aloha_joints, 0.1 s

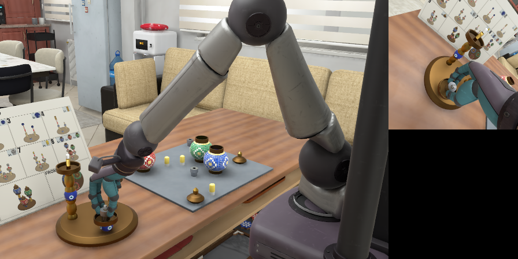R joints -61 33 -30 111 -30 11 67, 488 261 74, -1 1 -100, 100 3 -1, 17, tips 16 30 124, 24 61 125, 6 63 125, -10 43 56, -22 42 51. Torso joints 595. Base. Camera -220 772 566, 61 -73 -31, -76 -65 2
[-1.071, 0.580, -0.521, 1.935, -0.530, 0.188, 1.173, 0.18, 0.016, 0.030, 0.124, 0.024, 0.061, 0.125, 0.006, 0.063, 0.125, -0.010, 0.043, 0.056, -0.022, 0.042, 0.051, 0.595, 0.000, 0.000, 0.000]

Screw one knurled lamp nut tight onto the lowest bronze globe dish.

[-1.262, 0.720, -0.674, 1.780, -0.354, 0.578, 1.543, 0.03, 0.019, 0.053, 0.115, 0.022, 0.050, 0.121, 0.005, 0.050, 0.120, -0.010, 0.044, 0.055, -0.021, 0.041, 0.051, 0.595, 0.000, 0.000, 0.000]
